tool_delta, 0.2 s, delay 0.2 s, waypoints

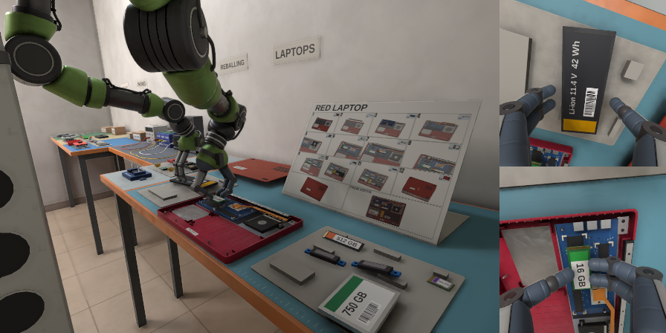R -105 264 722, 3 100 1, 76 -2 65, 18, tips 0 -19 129, 12 15 131, -12 15 131. L -208 247 927, -1 100 -2, 63 2 78, 79, tips 0 49 146, 12 -47 147, -12 -48 147. Base. Camera 1089, -1 24 97, 100 5 0

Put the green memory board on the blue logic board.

R510495504500501499485t500504498i500497498m500498499 L500500500500500500501t500500500i500500500m500500500 B500500500
